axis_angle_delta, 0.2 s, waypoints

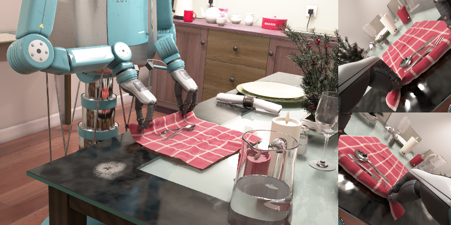R 283 -100 41, 0 0 -100, 100 -5 0, 0, tips 15 38 126, 22 50 126, 4 48 126. L 289 113 41, 0 1 -100, -100 5 0, 0, tips 15 -38 125, 21 -50 126, 4 -48 126. Base. Camera 1064 -1104 490, -54 79 -30, 81 58 6

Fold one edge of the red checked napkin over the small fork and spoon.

right position: 0.1 0.0 0.1; thumb: 0.1 1.6 -0.5; index: -0.1 -0.8 -0.4; middle: 0.1 -0.5 -0.2
left position: 0.2 0.0 0.1; thumb: 0.1 -1.4 -0.5; index: -0.1 0.8 -0.3; middle: 0.1 0.4 -0.2
base: 0.0 0.0 0.0
